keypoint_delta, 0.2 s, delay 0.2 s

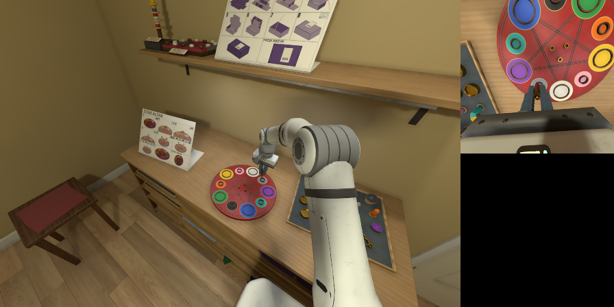R 166 620 573, 0 100 1, -84 0 55, 11. Base. Camera 743, 0 65 76, 100 0 0

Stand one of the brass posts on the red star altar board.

R404513485489500506508500494 B500500500
